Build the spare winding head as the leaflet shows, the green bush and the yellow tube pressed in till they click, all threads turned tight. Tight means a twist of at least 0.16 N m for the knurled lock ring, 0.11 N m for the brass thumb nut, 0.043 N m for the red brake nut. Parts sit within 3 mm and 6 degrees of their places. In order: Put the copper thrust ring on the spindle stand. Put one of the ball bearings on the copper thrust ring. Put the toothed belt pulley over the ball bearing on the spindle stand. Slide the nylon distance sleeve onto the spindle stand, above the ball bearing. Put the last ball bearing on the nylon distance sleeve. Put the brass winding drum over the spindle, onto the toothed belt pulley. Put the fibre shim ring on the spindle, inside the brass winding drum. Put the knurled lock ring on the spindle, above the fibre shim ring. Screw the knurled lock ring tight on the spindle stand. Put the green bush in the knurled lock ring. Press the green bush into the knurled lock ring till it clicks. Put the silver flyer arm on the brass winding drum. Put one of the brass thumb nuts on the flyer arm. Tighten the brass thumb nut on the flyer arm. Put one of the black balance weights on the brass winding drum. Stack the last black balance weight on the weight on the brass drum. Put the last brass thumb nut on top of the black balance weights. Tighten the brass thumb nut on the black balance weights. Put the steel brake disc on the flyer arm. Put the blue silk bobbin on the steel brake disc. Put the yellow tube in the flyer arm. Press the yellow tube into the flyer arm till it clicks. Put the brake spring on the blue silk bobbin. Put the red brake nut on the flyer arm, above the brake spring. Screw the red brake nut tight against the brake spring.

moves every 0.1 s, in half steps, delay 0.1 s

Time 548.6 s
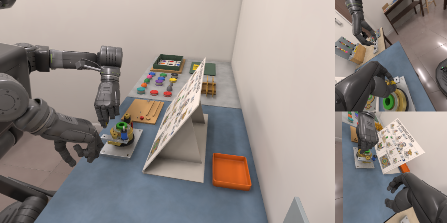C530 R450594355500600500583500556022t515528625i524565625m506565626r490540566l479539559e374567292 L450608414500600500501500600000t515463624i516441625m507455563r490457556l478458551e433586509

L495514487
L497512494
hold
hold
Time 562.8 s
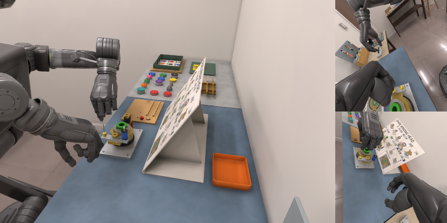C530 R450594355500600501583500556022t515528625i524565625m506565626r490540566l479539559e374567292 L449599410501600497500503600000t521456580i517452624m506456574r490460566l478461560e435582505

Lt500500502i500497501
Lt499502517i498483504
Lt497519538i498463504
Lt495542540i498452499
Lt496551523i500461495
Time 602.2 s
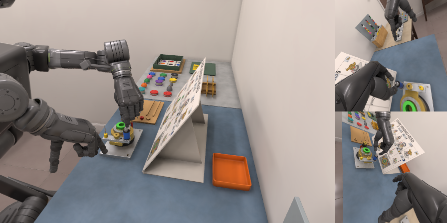C530 R450594355500600501583500556072t515488623i515605624m506544574r490540566l479539559e374567292 L468599409501600500457500590007t515469624i515437625m507457574r490460566l479461559e436581499

L479484595500486500500
L477492606500484500500
L477494606500482500500
L477494604500482500500
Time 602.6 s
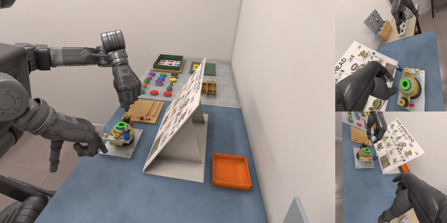C530 R450593356500600501583500556072t515488623i515605624m506544574r490540566l479539559e374567292 L464596428501600500447501585007t515469624i515437625m507457574r490460566l479461559e431580515

L475494606500484502500
L477494606502484502500e442496584
L477494606502482500500
L477492604500482500500
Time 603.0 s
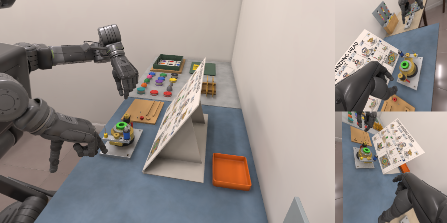C530 R450593355500600501583500556072t515488623i515605624m506544574r490540566l479539559e374567292 L460596449501600500437500578007t515469624i515437625m507457574r490460566l479461559e421581532

L475494604500484502500
L477494606500484502500
L477494604500484500500
L477494604500482500500
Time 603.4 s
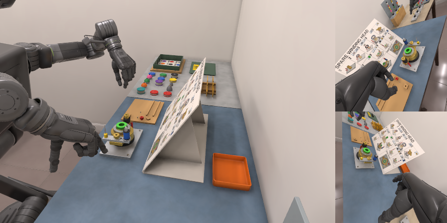C530 R450593355500600501583500556072t515488623i515605624m506544574r490540566l479539559e374567292 L456594471501600500428500569007t515469624i515437625m507457574r490460566l479461559e406581548

L478494600502484500500
L481494585500486500500
L484496568500490500500
L488496547500492502500
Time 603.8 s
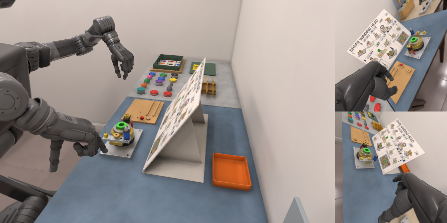C530 R450593356500600500583500556072t515488623i515605624m506544574r490540566l479539559e374567292 L452594490501600500421501561007t515469624i515437625m507457574r490460566l479461559e389579558

L494496532502494502500
L497498515
hold
L498498500
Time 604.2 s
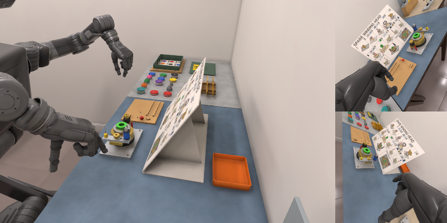C530 R450593356500600500583500556072t515488623i515605624m506544574r490540566l479539559e374567292 L451594496500600501419500558007t515469624i515437625m507457574r490460566l479461559e382578561

hold
hold
hold
hold
L500500498
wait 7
R502490510500498500500t500505501i500496501
